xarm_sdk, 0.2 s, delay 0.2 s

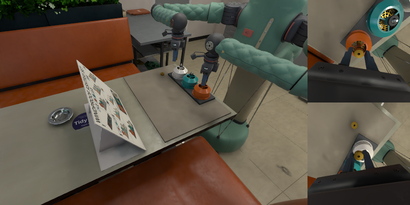R 612 -211 902, 0 0 -100, -82 -58 0, 27. L 610 38 869, -1 0 -100, -91 -41 1, 37. Base. Camera 1242 450 1351, -43 -60 -68, -82 57 1
right.set_servo_cartesian([612.2, -211.0, 901.7, 179.8, 0.1, -54.9])
right.set_gripper_position(206)
left.set_servo_cartesian([610.4, 38.4, 868.7, 179.6, 0.2, -66.0])
left.set_gripper_position(288)
base.move(0.0, 0.0, 0.0)

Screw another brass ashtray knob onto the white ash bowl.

right.set_servo_cartesian([586.4, -189.2, 916.4, 179.9, 0.1, -39.6])
right.set_gripper_position(0)
left.set_servo_cartesian([610.5, 37.7, 868.0, 179.8, 0.3, -18.7])
base.move(0.0, -0.1, 0.0)
